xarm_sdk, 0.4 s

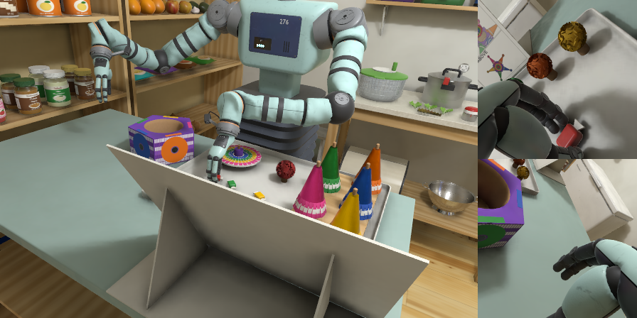R 487 -383 155, -1 0 -100, 79 62 -1, 66, tips 13 0 105, 18 78 106, 3 78 106. L 508 59 20, 0 0 -100, -97 -25 0, 27, tips 13 -19 105, 18 -58 106, 3 -58 105. Base. Camera 1159 483 470, -78 -43 -45, -50 86 6
right.set_servo_cartesian([487.4, -383.1, 155.1, -179.5, -0.1, 128.2])
right.set_gripper_position(694)
right.move_thumb(12.8, -0.3, 104.9)
right.move_index(18.2, 78.0, 105.6)
right.move_middle(3.2, 78.3, 105.8)
left.set_servo_cartesian([508.1, 59.1, 20.3, -179.9, 0.1, -75.7])
left.set_gripper_position(282)
left.move_thumb(13.0, -18.7, 104.7)
left.move_index(18.1, -57.9, 105.5)
left.move_middle(3.2, -58.2, 105.5)
base.move(0.0, 0.0, 0.0)

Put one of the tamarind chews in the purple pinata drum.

right.set_servo_cartesian([487.4, -383.0, 155.1, -179.5, -0.1, 128.2])
right.move_thumb(13.0, 0.2, 104.7)
right.move_index(18.1, 78.2, 105.5)
right.move_middle(3.3, 78.5, 105.8)
left.set_servo_cartesian([508.2, 58.7, 16.5, -179.9, 0.0, -75.7])
left.set_gripper_position(25)
left.move_thumb(13.0, -26.3, 104.8)
left.move_index(18.1, -48.4, 105.6)
left.move_middle(3.2, -49.1, 105.5)
